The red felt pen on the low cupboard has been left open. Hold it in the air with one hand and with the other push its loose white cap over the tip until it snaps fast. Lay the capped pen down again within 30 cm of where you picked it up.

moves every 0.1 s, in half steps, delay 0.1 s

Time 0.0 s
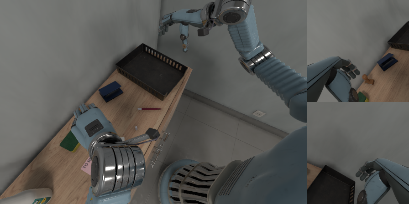C560 R524586374500600500434500575108t516523626i525655627m507655627r489656622l472656603e606589354 L464605287500600500566500425108t516477626i525345627m506345627r489344622l472344603e474610205

hold
Rt507504501i500504499m500501500
Rt536527500i501518492m500513499r500505499
Rt559558483i502532480m499537490r498520493l496505495
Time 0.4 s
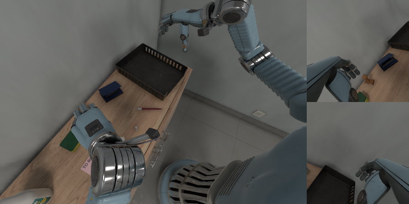C560 R524586374500600500434500575108t522526627i525658627m507656627r489656622l472656603e606589354 L464605287500600500566500425108t516477626i525345627m506345627r489344622l472344603e474610205

Rt552581457i503537469m498544482r495533484l491510489
Rt511584439i503528470m498543468r493536476l486517478
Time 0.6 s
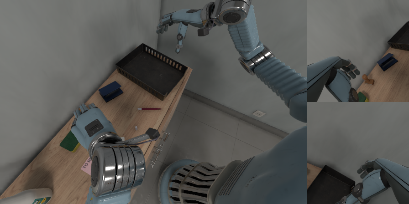C560 R524586374500600500434500575102t569564619i527682613m506684622r487671618l470658602e606589354 L464605288500600500566500425108t516477626i525345627m506345627r489344622l472344603e474610205

Rt482560452i502515481r494527475l487516477
Rt480527479i501506491m500509489r497510488l493508489
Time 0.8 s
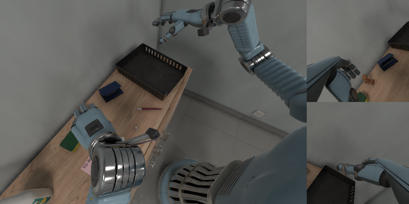C560 R524586374500600500434500575068t580622574i529701592m505711601r482696601l461668590e606589354 L464605288500600500566500425108t516477626i525345627m506345627r489344622l472344603e474610205

Ri501500500m500498502r499504494l497503496
Rt494498508i502492512m500466531r501488514l499499500
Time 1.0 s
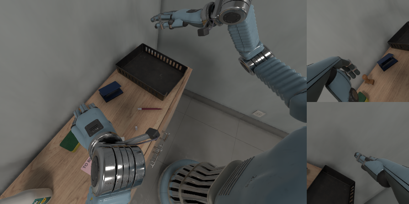C560 R524586374500600500434500575057t565636564i529704588m505715596r481702593l457672584e606589354 L464605288500600500566500425108t516477626i525345627m506345627r489344622l472344603e474610205

Rt489492515i502477528m500393537r504434540l504469525
Rt481487518i502472531m501360484r508373515l515414524
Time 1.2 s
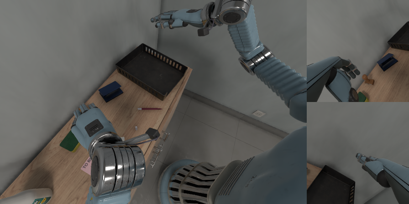C560 R524586374500600500434500575043t561635569i531698596m505691620r482694604l457669588e606589354 L464605288500600500566500425108t516477626i525345627m506345627r489344622l472344603e474610205

Rt476486513i502479520m502396442r508379455l521394480
Rt484490509r504433432l512428448
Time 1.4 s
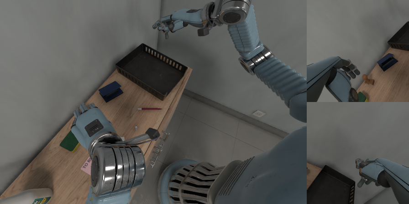C560 R524586374500600500434500575000t548626581i532678619m505579612r489595624l469605614e606589354 L464605288500600500566500425108t516477626i525345627m506345627r489344622l472344603e474610205

Rt491495502i500491506m500494479l509476456
R500500500t497498501m500499491
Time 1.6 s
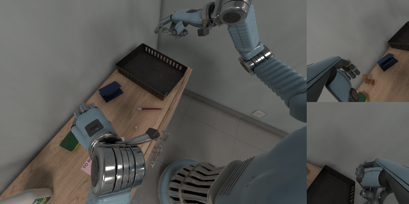C560 R524586374500600500434500575000t537620586i533673623m506563576r490559570l477558569e606589354 L464605288500600500566500425108t516477626i525345627m506345627r489344622l472344603e474610205

Rm500500494l501500496 Lt500499500i500501500m500501500r500501500l500501501
R502504494498498500500t499500500r500500498l501500497 L506502504500502500500t500492502i500512500m500512500r500512500l500507503
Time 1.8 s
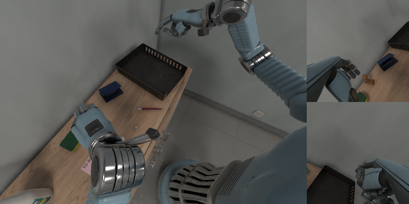C560 R524586374500600500434500575000t535619586i532667626m506563572r491558564l479557562e606589354 L464605288500600500566500425108t516477626i525345627m506345627r489344622l472344603e474610205

R503512486496498500500m500500498e512500501 L511508513500506500500t500490502i500512500l500509503e496494498
R506526476492496497500l501500497e522496502 L522516528500514502500t500490500i500512500m500512500r500512500l500512501e494488494
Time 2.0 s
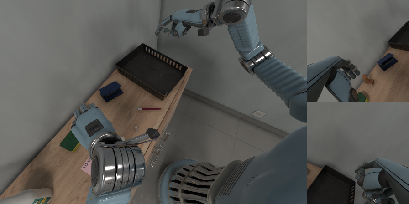C560 R524587373500600499433501574000t535619586i532667627m506563570r491558563l479557560e607589354 L465606288500600500565500424103t516473627i525353628m506353627r489352623l472350606e474609205

R509540463488492495500e524508498 L533526541500520504500t500488499i500512500m500512500r500512500l500511499e498496504
R512556449482488495500l500500498e530512496 L546538556500526504500t500490500i500512500m500512500r500512500l500511499
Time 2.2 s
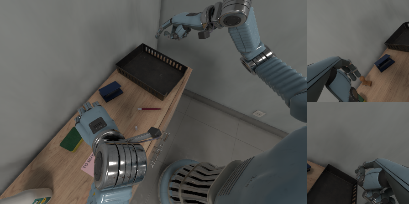C560 R525590370501600496432504573000t534619586i532667627m506563569r491558562l479557559e609590354 L468608292499600500560500420090t516466628i525360627m506359627r489359622l472358607e473609205

R515570437478486494500l500500498e537518495 L555546570500532504500t500494500i500512500m500512500r500512500l500511499
R518576429475484492500e531532490 L560548577500536504500t500496498i500512500m500512500r500512500l500512500
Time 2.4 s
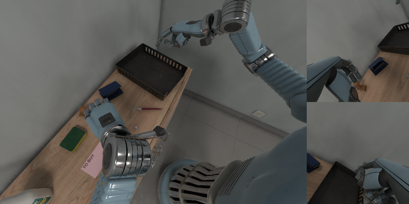C560 R526597364504599489429511569000t534619586i532667627m506563569r491558562l479557558e613592354 L473613298497600499552500414076t516461630i525368627m506368627r489367622l473365606e475611209

R518580425475484492500 L564552579498538504500t500496499i500512500m500512500r500512500l500512500
R514578427475484492500 L562552577500538504500t500492500i500512500m500512500r500512500l500512500
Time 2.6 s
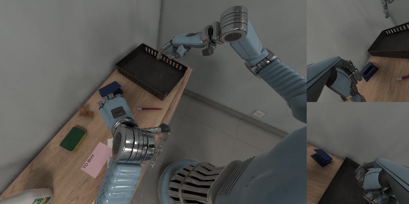C560 R528605355508598480425519563000t534619586i532667627m506563569r491558562l479557557e616597352 L480618307496600498539500408065t516458628i525376627m506376627r489376622l473374606e476614214

R514576429475484492500 L560552575500536504500t500488500i500511500m500512500r500511500l500510500
R515574431478486494500 L557552571500532504500t500488500i500505500m500505500r500505500l500505500
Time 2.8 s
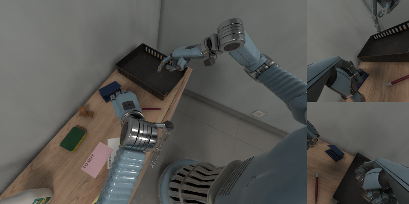C560 R530614347512595472422527557000t534619586i532667627m506563569r491558562l479557556e618602350 L486624315494600498526500403053t516453628i525384627m506384627r489383622l473382606e477616219

R515570435480488494500 L553552566502528502500t500488499i500504500m500504500r500504500l500503500
R512560443484488495500 L546550556502522502500t500488499
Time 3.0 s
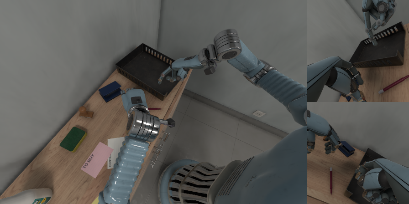C560 R532622339515593465420532551000t534619586i532667627m506563569r491558562l479557556e620607347 L492630323492600498515499401041t516445628i525388627m506388627r489387622l472385606e479618224

R510548455488492495500 L537542545502516502500t500489499
R507534466490494497500 L528530532502512500500t500497500i500504500m500502500
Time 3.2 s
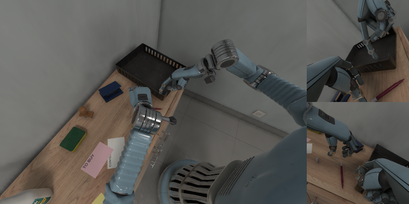C560 R533628333519590461419536545000t534619586i532667627m506563569r491558562l479557556e621610345 L497635329491600499507500400032t516437627i525389627m506389627r489389622l472386606e481620227

R504522478 L518520521500508500500t500496499i500501500m500501500
R503512488496498500500 L509510511500504500500t500496499i500503499m500502499
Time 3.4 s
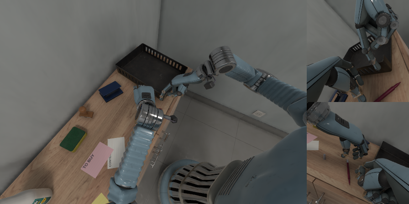C560 R534631330520589459418538543000t534619586i532667627m506563569r491558562l479557556e622612344 L499638332491600499503500400028t516435627i525391627m506390627r489389622l472386606e482621229

L504504504t500490499i499505499m500503499
R500500500500500500500 Lt500499500i500498500m500499500
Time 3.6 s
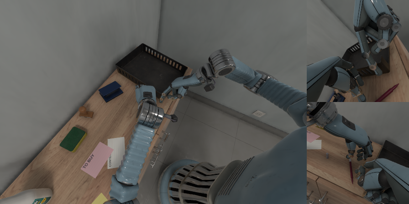C560 R534632329520588458418539542000t534619586i532667627m506563569r491558562l479557556e622612343 L500639333491600499502499400023t516431626i525393627m506391627r489389622l472386606e483621229

hold
hold
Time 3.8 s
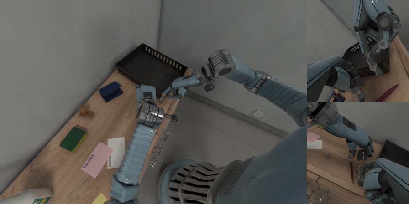C560 R534632329520588458418539542000t534619586i532667627m506563569r491558562l479557556e622612343 L500639333491600499502500400021t516429626i524392627m506391627r489389622l472386606e483621229

R500502500 L500504500t500502500
R500510500 L500512500
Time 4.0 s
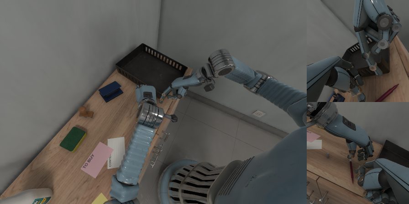C560 R534632329520588458418539542000t534619586i532667627m506563569r491558562l479557556e622612343 L500639333491600499502500400025t516431626i525390627m506390627r489389622l472386606e483621229

R500522502 L500526500
R502534504 L500540502502500500500
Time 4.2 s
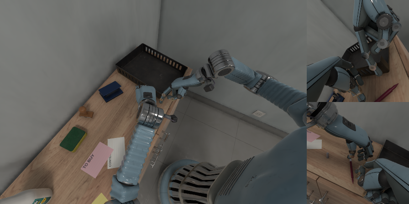C560 R534634329520588458418539542000t534619586i532667627m506563569r491558562l479557556e623613343 L500641333491600499502500400025t516432626i525390627m506390627r489389622l472386606e484622228

R502540502 L500548504
R500538502 L500546502
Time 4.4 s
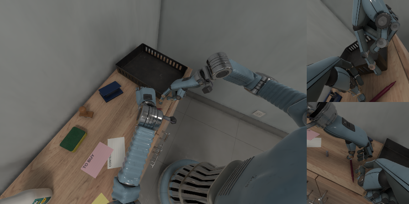C560 R534638330521588458418539542000t534619586i532667627m506563569r491558562l479557556e625615341 L500646334491600500502500400026t516432626i525390627m506390627r489389622l472386606e485624227

R500532502 L500540500
R502526500 L500532500
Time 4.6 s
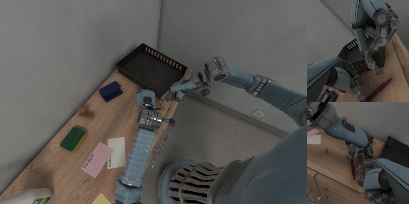C560 R534642330521588458418539542000t534619586i532667627m506563569r491558562l479557556e626616340 L500651334491600500502500400026t516432626i525390627m506390627r489389622l472386606e487626225

R502520498 L500526500
R500516500 L500522500
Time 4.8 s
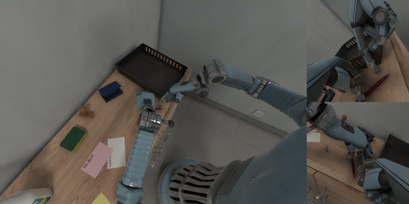C560 R534645330521588458418539542000t534619586i532667627m506563569r491558562l479557556e627617339 L500654334491600500502500400026t516432626i525390627m506390627r489389622l472386606e488627225

R500514500 L500516500
R500510500 L500510500
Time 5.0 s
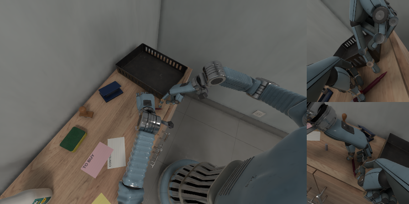C560 R534647330520588458418539542000t534619586i532667627m506563569r491558562l479557556e627618338 L500656334491600500502501400026t516432626i525390627m506390627r489389622l472386606e488627224

L500508498
R500502500 Li500499501
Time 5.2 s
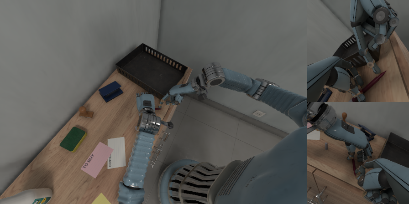C560 R534648330520588458418539542000t534619586i532667627m506563569r491558562l479557556e627618338 L500657334491600501502501400025t516432626i525391626m506390627r489389622l472386606e488627224

hold
hold
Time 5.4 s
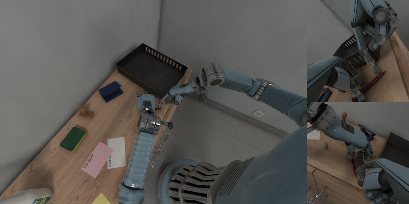C560 R534648330520588458418539542000t534619586i532667627m506563569r491558562l479557556e627618338 L500657334491600501502501400025t516432626i525391626m506390627r489389622l472386606e488627224

Li500498502
R500502500500500498500 L500504498
R500506500 L500502498i501498502
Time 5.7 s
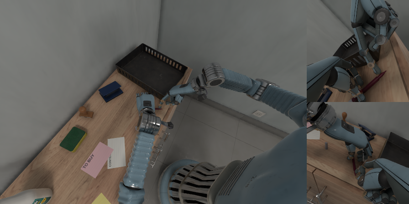C560 R534648330521588458418539542000t534619586i532667627m506563569r491558562l479557556e627618338 L500657334491600501502501400025t516432626i524391627m506390627r489389622l472386606e488627224

R500508500 L500500498
R500508500 L500498498i501498501
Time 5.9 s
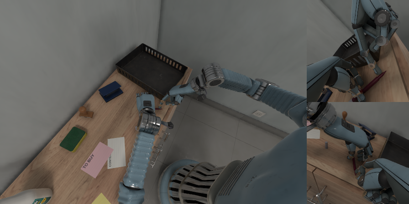C560 R534649330521588458418540542000t534619586i532667627m506563569r491558562l479557556e627618338 L500656334491600501502501400025t516432626i525390628m506390627r489389622l472386606e488627224

hold
hold
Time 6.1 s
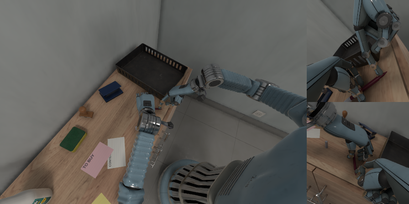C560 R534649330521588458418539542000t534619586i532666627m506563569r491558562l479557556e627618338 L500656334491600501502501400026t516432626i525389628m506390627r489389622l472386606e488627224

hold
Lt500497502i499506499m500505500r500505500l500505500
Ri499501500 Lt500496500
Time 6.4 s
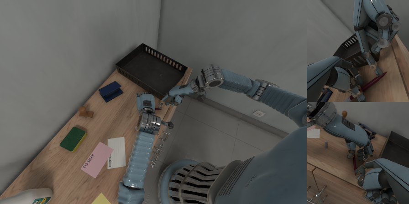C560 R534649330521588458418539542000t534619586i532666627m506563569r491558562l479557556e627619338 L500656334491600500502501400026t516432626i525389628m506390627r489389622l472386606e488627224

Lt500495499i500506499m500505500r500505500l500505500
Lt500497499i500505500m500505500r500505500l500505500
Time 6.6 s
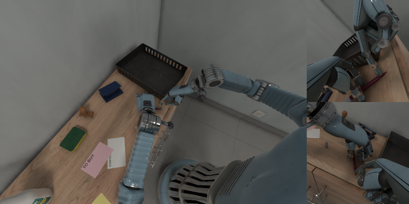C560 R534649330521588458418539542000t534619586i532667627m506563569r491558562l479557556e627619338 L500656334491600500502500400018t516429627i525394627m506394627r489393622l472391606e488627224

Li500505500m500505500r500505500l500505500
Li500505500m500505500r500505500l500505500
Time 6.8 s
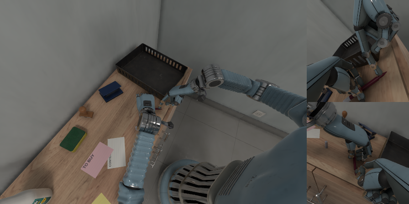C560 R534649330521588458418539542000t534619586i532667627m506563569r491558562l479557556e627619338 L500656334491600500502500400011t516425627i525397627m506397627r489396623l472394606e488627224

Lt500500499i500505500m500505500r500505500l500505500
Ri500500501 Lt500495500i500505500m500505500r500505500l500505500
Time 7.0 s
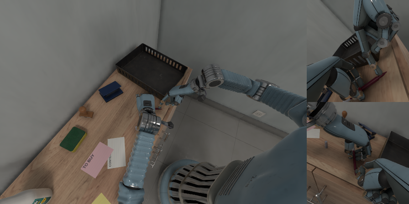C560 R534649330521588458418539542000t534619586i532667627m506563569r491558562l479557556e627619338 L500656334491600500502500400009t516426626i525400627m506400627r489399623l472397606e488627224

Ri500499501 Lt500497500i500501500m500505500r500505500l500505500
Lt500497499i500501500m500499500r500505500l500504500
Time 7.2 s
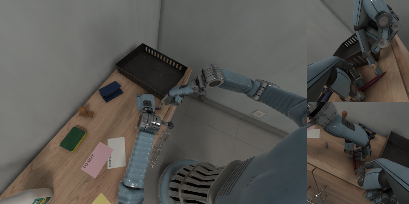C560 R534649330521588458418539542000t534619586i532667628m506563569r491558562l479557556e627619338 L500656334491600500502500400006t516425627i525403628m506403627r489403623l472400606e488627224

Ri500501499 Lt501494497i499503499m500500499r500501500
Lt501490496i499505498r500501499
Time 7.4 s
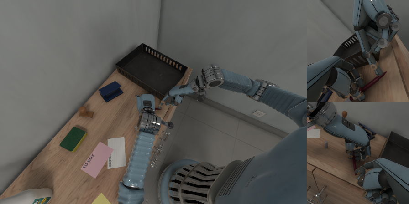C560 R534649330521588458418539542000t534619586i532667628m506563569r491558562l479557556e627619338 L500656334491600500502500400007t516425627i525402628m506402627r489404623l472403606e488627224

Lt501491496m500502499
Ri500500499
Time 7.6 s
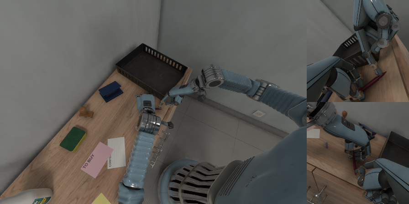C560 R534649330521588458418539542000t534619586i532667627m506563569r491558562l479557556e627619338 L500656334491600500502500400005t516424626i525403627m506402627r489403623l472403606e488627224

R500494498 Li499504499r500501500
R500484498i500499500
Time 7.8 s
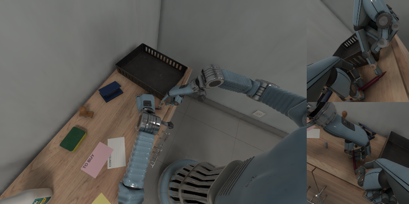C560 R534649330521588458418539542000t534619586i532667626m506563569r491558562l479557556e627618338 L500656334491600500502500400005t516424626i525403627m506402627r489403622l472403606e488627224

R504468498 L500498500
R510454499 L500498500
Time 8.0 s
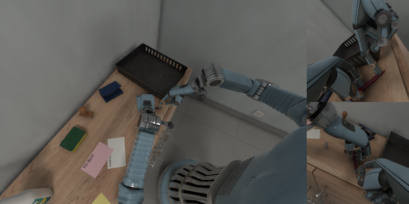C560 R534647330521588458418540542000t534619586i532667626m506563569r491558562l479557556e627617339 L500656334491600500502500400005t516424626i525402627m506402627r489403623l472403606e488627224

R518446497 L500494500
R524444498 L500488500
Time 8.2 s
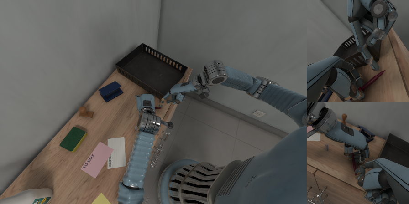C560 R535641330521588458418539542000t534619586i532667627m506563569r491558562l479557556e627615341 L500656334491600500502500400005t516424626i525402627m506402627r489403623l472403606e488627225

R524452496 L498480500
R516466497 L496472500
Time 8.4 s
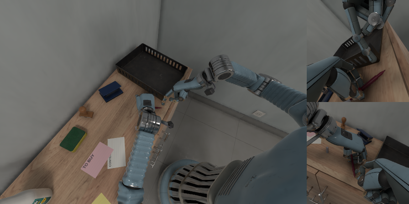C560 R538635329521588458418539542000t534619586i532667627m506563569r491558562l479557556e628612342 L500654334491600500502500400005t517424626i525402627m506402627r489403623l472403606e487626225

R508480499 L494466500
L490464501
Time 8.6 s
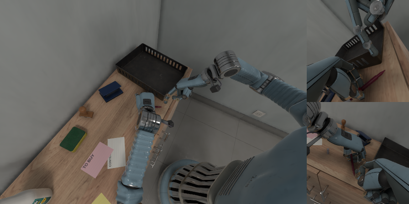C560 R540632329521588458418539542000t534619586i532667627m506563569r491558562l479557556e628611343 L499651334491600500502500400005t517424626i525402627m506402627r489403623l472403606e486625226

L490468501
L494478500
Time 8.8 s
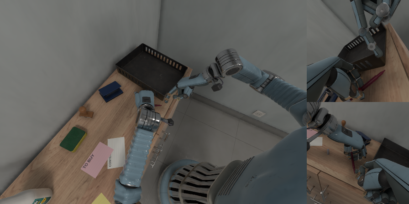C560 R540632329521588458418539542000t534619586i532667627m506563569r491558562l479557556e628611343 L498647334491600500502500400005t517424626i525402627m506402627r489403623l472403606e485623227

R500500498 L498486500
hold
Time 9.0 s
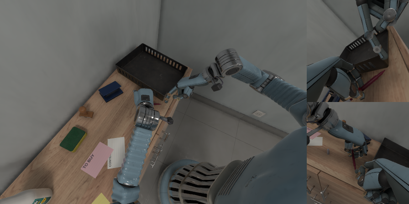C560 R540632329521588458418540542000t534619586i532667627m506563569r491558562l479557556e628611343 L498645334491600500502500400005t517424626i525402627m506402627r489403623l472403606e484623227

hold
hold
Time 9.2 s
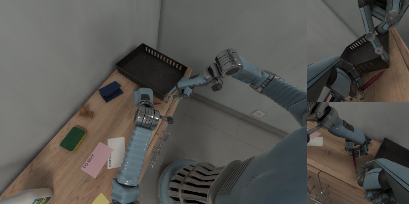C560 R540632329521588458418540542000t534619586i532667627m506563569r491558562l479557556e628611343 L498645334491600500502500400005t517424626i525402627m506402627r489403623l472403606e484623227

Rt500498503m500500501
Rt499485520i498497501m500502515r500499505l501500502
Rt494457538i495494501m499523545r499508533l503495516
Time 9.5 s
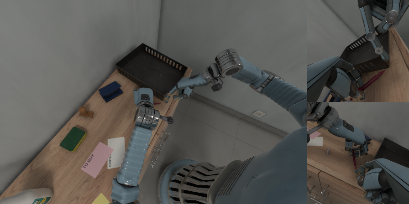C560 R540632329521588458418540542000t534618588i532666627m506562570r491558563l479557556e628611343 L498645334491600500502500400005t517424626i525402627m506402627r489403623l472403606e484623227

Rt487424537i494494500m500559556r497545560l500517551
Rt485426519i496495499m500579538r497580553l495565558
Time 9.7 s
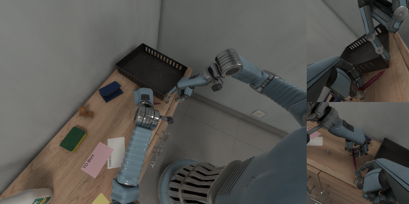C560 R540632329521588458418540542010t531591617i528661628m506574604r491560586l480553569e628611343 L498645334491600500502500400005t517424626i525402627m506402627r489403623l472403606e484623227

Rt488452504i498495500r499577524l492601522 Lt500494498r500502499
Rt493475497m501528500l495573495
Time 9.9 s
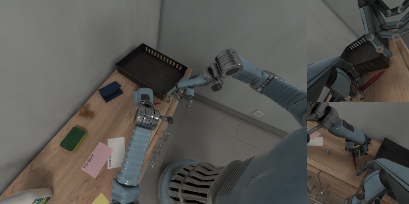C560 R540632329521588458418540542089t521539629i526658627m506631630r488618628l478599620e628611343 L498645334491600500502500400005t516424626i525402627m506402627r489403623l472403606e484623227

Rt497489497m500517497r501519496
Rr500514496l500507495
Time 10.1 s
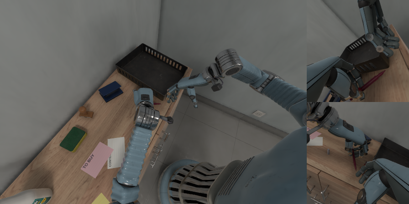C560 R540632329521588458418540542108t516526628i525656628m506646629r488644626l473649608e628611343 L498645334491600500502500400005t516424626i525402627m506402627r489403622l472403606e484623227

Rl499505496
Rt500501500i500496500m500497500r500499498l499501499 L498500500
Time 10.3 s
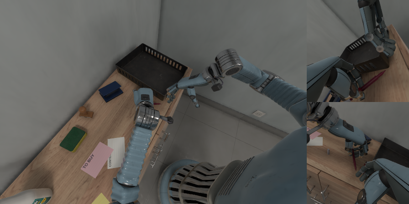C560 R540632329521588458418540542108t516523627i525656628m506654627r489653624l473652606e628611343 L498645334491600500502500400005t516424626i525402627m506402627r489403622l472403606e484623227

R496500498502498500500t500518501i500488500m500488500r500489499l500487501 L492498493500500498500
R488500493504498502500t500511500i500489500m500488500r500489500 L487494485500498494500
